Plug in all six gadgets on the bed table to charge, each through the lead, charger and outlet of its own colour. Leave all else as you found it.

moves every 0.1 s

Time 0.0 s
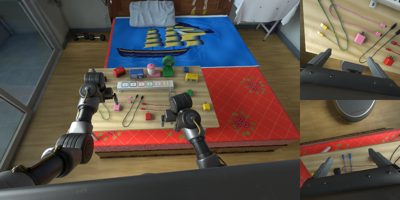C557 R532682331500600500400500492110e557642259 L436682363500600500600500508110e435628286 E495557

hold
L499499501
L498497504502500502500
L495493511506501504500
L491488518510503506500
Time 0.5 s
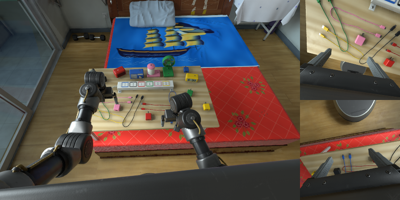C557 R532682331500600500400500492110e557642259 L436681365498600503600502508110e434628286 E495557

L489482526513504508500
L489475532517505510500
L492471536520507511500
L497466537523510511500
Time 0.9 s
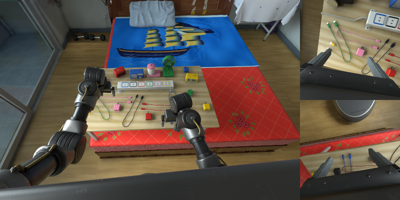C557 R532682331500600500400500492110e557642259 L431673377486596525599514503110e427627287 E495557

L504462537525513511500e468495501
L512462532525516510500e464493500
L522465525525520508500e461491499
L532471515523524506500e460490497
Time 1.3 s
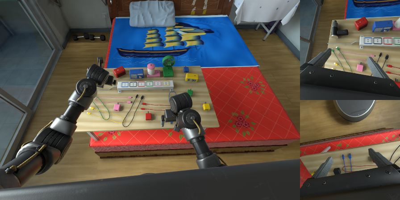C557 R532682331500600500400500492110e557642259 L436658390483579559595529489110e414624288 E495557

L539478503521528505500e455487496
L538480492518534507500e449481497
L521473490516539513500e440469499
L496460493516541521500e434456502
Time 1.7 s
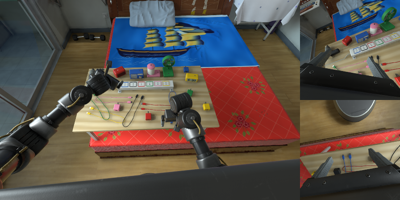C557 R531682331500600500400500492110e557642259 L449648389506560580579545460110e394617287 E495557

L474450497516540528500e433445501
L463448495515537532500e436440497
L459451489513534533500e441438491
L459458481510531531500e448441485
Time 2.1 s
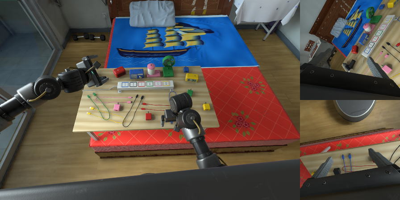C557 R532682331500600500400500492110e558642259 L437630386525550583528578444110e369594286 E495557

L460464474507528529500e455446478
L461471470506525526500e461449474
L462476468504522523500e467455471
L464481467503519520500e472458470
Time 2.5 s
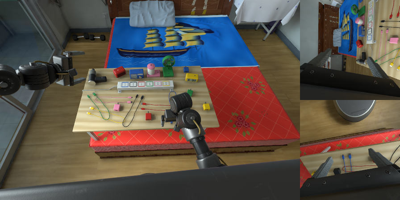C557 R532682331500600500400500492110e557642259 L421618375535554577479584450110e353574277 E495557

L470485468501516517500e478466471
L475488471501513513500e483473473
L479490475500511511500e487480476
L484493479500509508500e490484480
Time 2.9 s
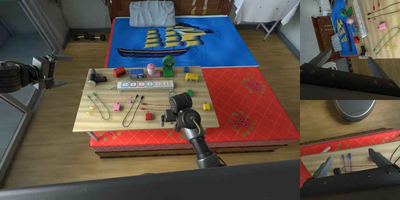C557 R532682331500600500400500492110e557642259 L411613364537560571454578458110e345563266 E495557

L489495486500506505500
L494498492500503503500
L498499497
hold
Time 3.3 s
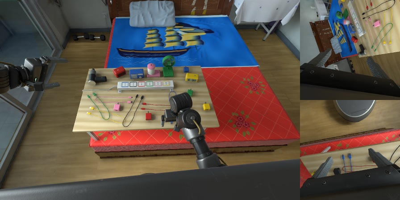C557 R532682331500600500400500492110e558642260 L408612360538562569448576461110e344560262 E495557

hold
hold
R500499502501500500500
R502496509504498499500
R504490522509494498500
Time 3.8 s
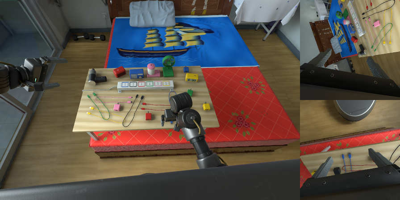C557 R532681332500600502400501491110e558642260 L408612360538562569448576461110e344560262 E495557

R507483537514489496500
R508474551520485495500
R508464563525481493500
R506453570529476491500
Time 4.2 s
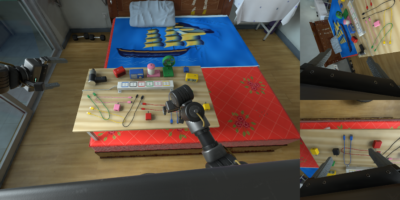C557 R535672351505596527404512474110e566640269 L408612359538562569448576461110e344560262 E495557

R503442574533472488500
R500433572534468486500
R498429564533465484500e554465546
R496426555533462482500e556458543
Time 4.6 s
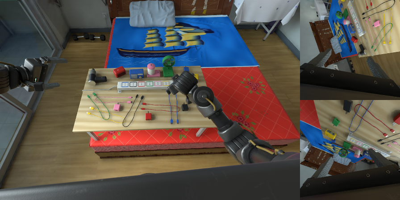C557 R535647379501574567427546450110e586630288 L408612359538562569448576461110e344560262 E495557

R495429543531461479500e560450539
R497436530527461477500e560444533
R502446518523462475500e560438526
R510457506519463475500e559435516
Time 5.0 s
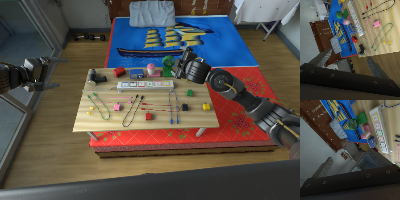C557 R535621392479547586476582449110e609608302 L408612359538562569448576461110e344560262 E495557

R518470496514466475500e557435506
R528478488510469476500e553435498
R535487482505473478500e548439490
R540493478502477480500e543444483
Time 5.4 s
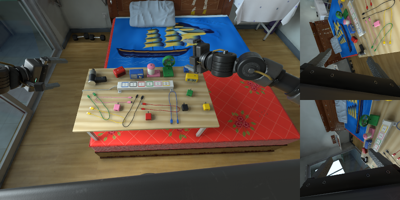C557 R542612390461544581520590460110e630584302 L408612359538562569448576461110e344560262 E495557

R542497476500480482500e537449479
R541500474498483485500e532457476
R538501474496487489500e526466475
R533502476496490492500e520473477
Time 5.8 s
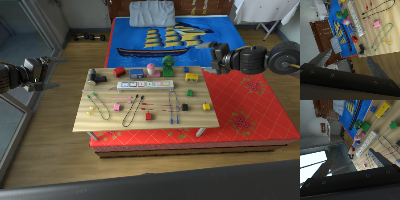C557 R560611379453556568550581469110e642566293 L408612360538562569448576461110e344560262 E495557

R526501480496493494500e515480481
R519501485497495496500e510487486
R511500491498497498500
hold
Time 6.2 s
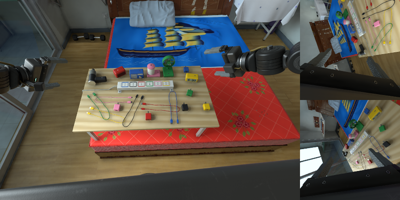C557 R568611373451561562557576470110e647560287 L408612360538562569448576461110e344560262 E495557

hold
hold
B504500499
B516500496
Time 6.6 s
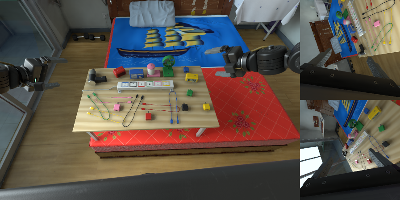C557 R568611373451561562558576470110e647560287 L408611360538562569448576461110e344560263 E495557

B532500492
R500503505 B546499488
B553499485
B553499486
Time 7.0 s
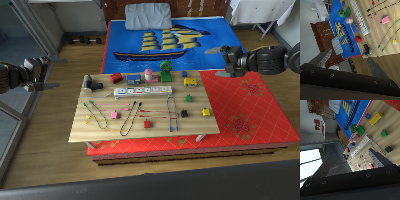C557 R568611373451561562558576470110e647560287 L408611360538562569448576461110e344560263 E495557

B546500489
B534500492
B516500495
hold
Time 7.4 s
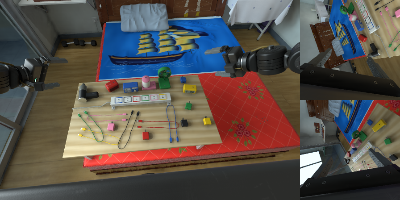C557 R568612372451562561558576470110e647560285 L408612359538562568448576461110e344560260 E495557

hold
L500498497
hold
hold
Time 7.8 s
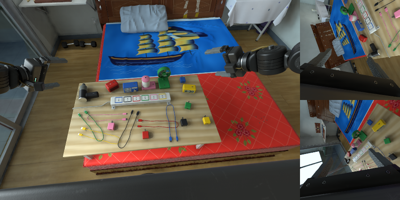C557 R568611373451561562558576470110e647560287 L408611360538562569448576461110e344560263 E495557

R500501502
hold
hold
hold
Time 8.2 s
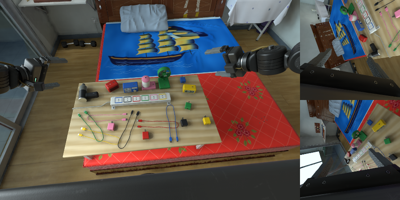C557 R568612373451562562558576470110e647560287 L408611360538562569448576461110e344560262 E495557

hold
R502507498501499497460
R505515493503498493460
R510529485505497489460
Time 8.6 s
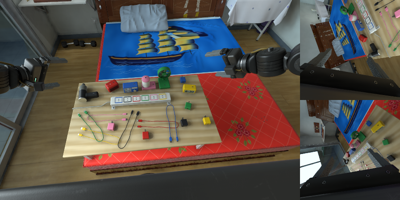C557 R569613372452562562560575471103e648561286 L408612359538562569448576461110e344560262 E495557

R513540480506496486460
R515549477506495484472
R515553478506495483500
R515554479506495482500
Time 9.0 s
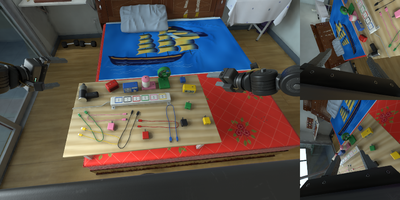C557 R574632363462566565577561482054e649566282 L408611360538562569448576461110e344560262 E495557

R514554480505495483500
R514553479505495483500
R514554479504495483500e495521498
R514554480504495483500
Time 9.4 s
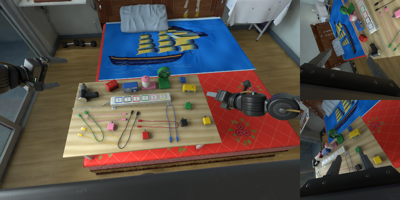C557 R580653355474570567590542491054e648574279 L408611359538562569448576461110e344560262 E495557

R514555481503494483500
R514556482503494483500
R513555483503495484500
R512555484502495484500
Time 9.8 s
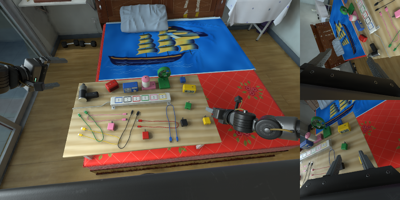C557 R585675348485572568598521500054e643586279 L408612359538562569448576461110e344560262 E495557

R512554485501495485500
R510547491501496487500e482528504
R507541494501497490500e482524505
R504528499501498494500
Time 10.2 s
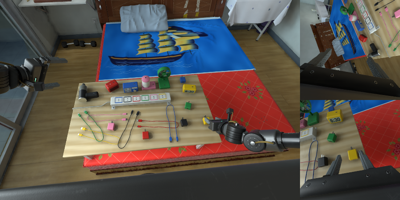C557 R589693344493573568600504505054e636597280 L408611360538562569448576461110e344560262 E495557

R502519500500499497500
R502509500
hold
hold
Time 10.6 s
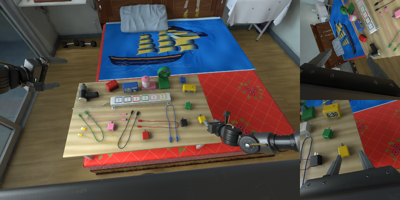C557 R590700344495573568600500507054e634601280 L408612359538562569448576461110e344560262 E495557

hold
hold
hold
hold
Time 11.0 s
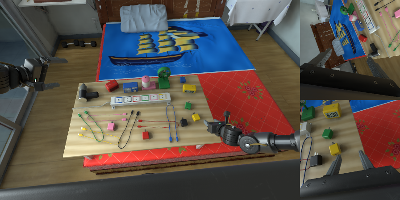C557 R590700344495573568600500507054e634601280 L408612359538562569448576461110e344560262 E495557

R496495501500499500500
R491490501500497500500
R480487505500493500500
R471490507500490499500
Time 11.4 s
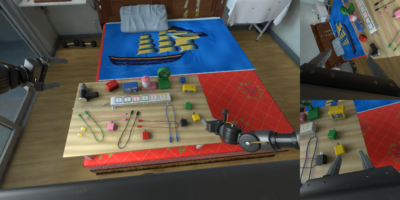C557 R585696345491573567599500513054e634599281 L408612360538562569448576461110e344560262 E495557

R469498512500490500500
R476509512500493500500
R486512511500496500500
R492510507
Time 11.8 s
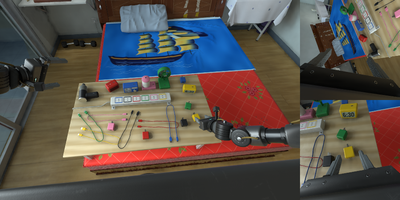C557 R577699349486573566598500521054e630602285 L408612359538562569448576461110e344560262 E495557

hold
R500502500
hold
R500500500
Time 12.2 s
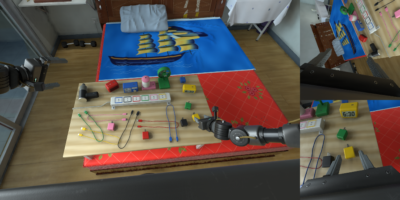C557 R576700350485573566598500522054e629603286 L408612360538562569448576461110e344560262 E495557

hold
hold
hold
R499503502500499500500
R498507505500498500500
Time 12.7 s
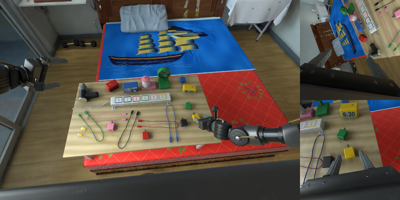C557 R576700350485573566598500522054e628603286 L408612360538562569448576461110e344560262 E495557

R496511509500498500500
R495514511500498500500
R495514510500498500500
R497513508
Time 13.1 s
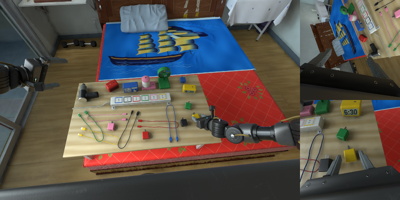C557 R574705354483573566597500525054e624606288 L408612359538562569448576461110e344560262 E495557

R499511505
R499509503
R500506502
R499504501
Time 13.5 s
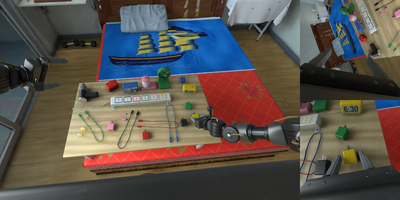C557 R574709356483573566597500525054e621609289 L408612359538562569448576461110e344560262 E495557

hold
R500501500
hold
R500500500500500500473
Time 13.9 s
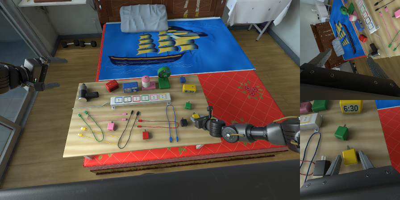C557 R574710356483573566597500525054e621609289 L408612359538562569448576461110e344560262 E495557

hold
hold
hold
hold
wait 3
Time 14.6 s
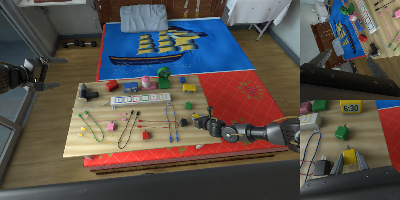C557 R574710356483573566597500525037e621609289 L408612359538562569448576461110e344560262 E495557

R499494500500501502500
R497487501500504504500
R494481504498510508500
R488478506497516514500
